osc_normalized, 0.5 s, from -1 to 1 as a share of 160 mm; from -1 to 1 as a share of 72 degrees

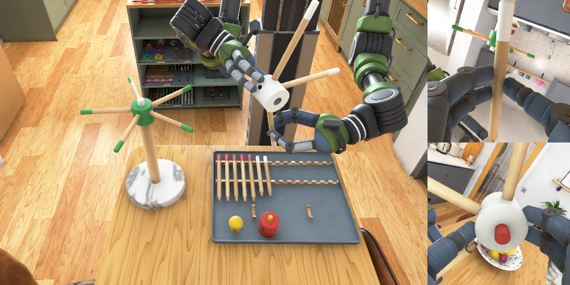R 692 -188 1396, 88 47 -5, 40 -69 61, 42, tips 0 -28 144, 12 31 147, -12 31 146. L 680 -150 1276, -26 -96 -14, 94 -21 -27, 5, tips 0 11 143, 12 -11 145, -12 -11 146. Base. Camera 1234 -270 1762, -72 -2 -69, -3 100 0

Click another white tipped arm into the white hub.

[-0.006, 0.003, -0.017, 0.000, 0.000, 0.000, 0.57, 0.000, 0.000, 0.000, 0.000, 0.000, 0.000, 0.000, 0.000, 0.000, 0.033, -0.027, 0.135, -0.003, -0.005, 0.007, 1.00, 0.000, 0.000, 0.000, 0.000, 0.000, 0.000, 0.000, 0.000, 0.000, 0.000, 0.000, 0.000]
